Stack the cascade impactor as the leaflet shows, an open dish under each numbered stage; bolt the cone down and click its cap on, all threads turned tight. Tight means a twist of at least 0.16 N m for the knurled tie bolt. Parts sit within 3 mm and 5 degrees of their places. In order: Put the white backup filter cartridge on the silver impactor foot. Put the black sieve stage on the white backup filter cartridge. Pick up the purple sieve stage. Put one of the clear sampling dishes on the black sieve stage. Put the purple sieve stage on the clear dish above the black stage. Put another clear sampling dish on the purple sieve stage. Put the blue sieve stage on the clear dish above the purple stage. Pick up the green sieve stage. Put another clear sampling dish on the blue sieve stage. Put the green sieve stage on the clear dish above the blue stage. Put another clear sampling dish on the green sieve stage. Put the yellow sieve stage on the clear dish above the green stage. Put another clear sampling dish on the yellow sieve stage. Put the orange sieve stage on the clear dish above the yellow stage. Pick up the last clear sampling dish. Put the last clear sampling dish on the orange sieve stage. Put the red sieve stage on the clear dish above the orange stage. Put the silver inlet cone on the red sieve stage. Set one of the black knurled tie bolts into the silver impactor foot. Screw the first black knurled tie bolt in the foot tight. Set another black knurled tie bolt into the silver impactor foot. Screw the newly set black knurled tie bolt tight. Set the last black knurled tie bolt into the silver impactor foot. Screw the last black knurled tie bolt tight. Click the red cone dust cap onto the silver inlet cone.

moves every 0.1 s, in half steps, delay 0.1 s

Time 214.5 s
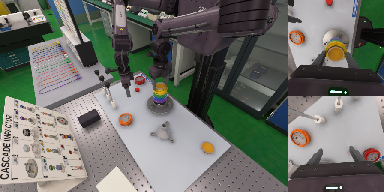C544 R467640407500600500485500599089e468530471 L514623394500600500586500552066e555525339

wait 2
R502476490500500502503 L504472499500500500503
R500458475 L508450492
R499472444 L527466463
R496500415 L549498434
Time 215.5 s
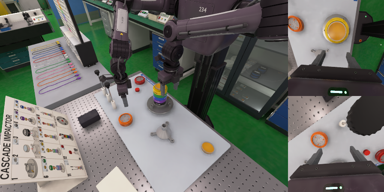C544 R465638384500600500485500599092e475534450 L525621376500600500586500552069e573524328

R496532431 L558540423
R497540454e547566441 L556540423
R497538477e533560465 L556542423
R499528496e518542484 L554542423
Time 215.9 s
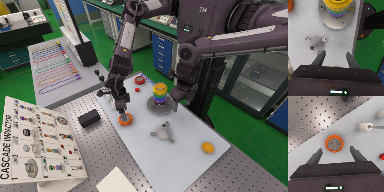C544 R464645367500600500485500599092e486545434 L538630359500600501586500551069e593530321

R499514504e508520492 L554540423e588546493
R501504506 L556540423e589552499
L558540423e579546507
L553538424e567536510
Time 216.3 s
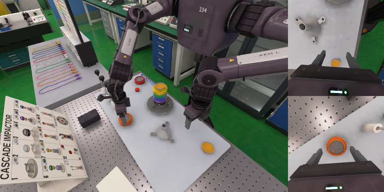C544 R463649366500600500485500599092e488550432 L549640341500600501586500552069e613540319

L547534433e551530510
L538528445
L528520462
L518512476
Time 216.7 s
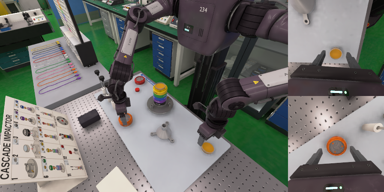C544 R463649366500600500485500599092e488550432 L560648326500600501586500552069e626546322

L509504490
hold
hold
hold
hold
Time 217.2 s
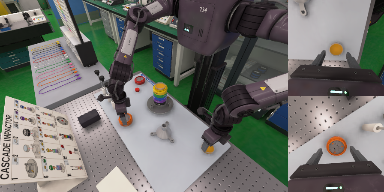C544 R463649366500600500485500599092e488550432 L562650322500600500586500552069e629547323

R502498507
R502498509 L499498506
hold
hold
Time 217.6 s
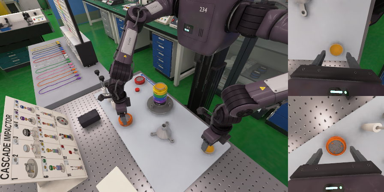C544 R463649367500600500485500599092e487549433 L562650323500600500586500551069e628547323

hold
R501514504 L501512504
R503530505 L501528506
R503534505 L501530506
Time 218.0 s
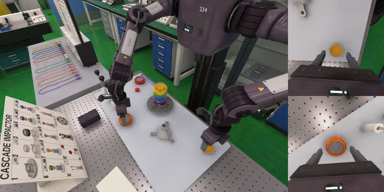C544 R463652367500600500485500599092e487550432 L562652323500600500586500552069e628547322

R501526502 L501524504
R501518504 L501518504
R501512504500500500460e514526491 L503510503498500500460
R503506505500500500460e514522493 L501504502498500500460
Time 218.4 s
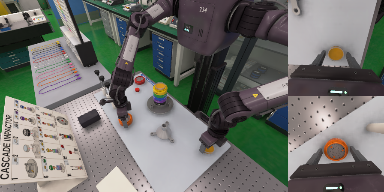C544 R463657367500600500485500599092e489555431 L562657324500600500586500552069e625548321

R503502505500500500460 L501502504500500500460
hold
R502500507500500500460 L501500502
R501498504498500501460 L500498502500500500460
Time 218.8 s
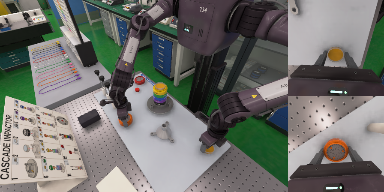C544 R463658367500600501485499599077e491557430 L562658324500600500586500552055e625548321

R501498504498500500490 L500498502500500500490
R501498504500500500490 L501498502500500500490
R503498505500500500490 L501498502500500500490
R503498505
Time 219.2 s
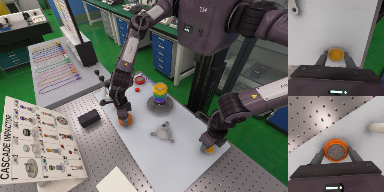C544 R463658367500600500485500599077e490557431 L562658324500600500586500552054e625548321

hold
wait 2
R503474505
R505446505
R510420511
